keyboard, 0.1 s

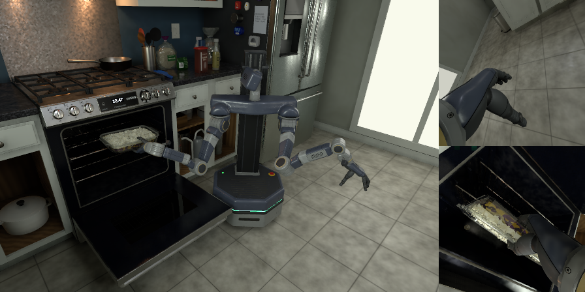R -469 709 1475, -63 -40 67, -28 92 29, 49, tips 16 47 121, 21 111 121, 3 111 124, -15 108 121, -28 103 103. L 710 817 1172, 0 100 0, -95 0 30, 96, tips 15 12 123, 21 -106 124, 4 -106 125, -13 -107 122, -28 -104 102. Camera 1358, 1 45 89, 100 -2 0

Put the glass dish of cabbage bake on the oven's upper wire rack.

R> a12 f2 w13 x15
